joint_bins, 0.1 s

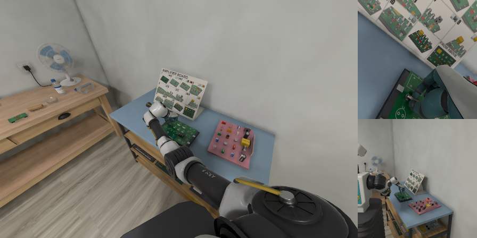R joints 48 -7 48 -39 -79 68, 645 -249 41, 0 0 -100, 48 -88 0, 0, tips 15 36 125, 16 54 126, 6 43 73, -10 41 64, -21 39 58. Torso joints 349. Base. Head -26 41. Camera 85 -39 636, 65 -33 -68, -43 -90 1

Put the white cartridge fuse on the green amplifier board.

128 128 128 128 128 128 0 128 125 128 128 130 128 128 128 128 128 128 128 128 128 128 128 128 128 128 128 128
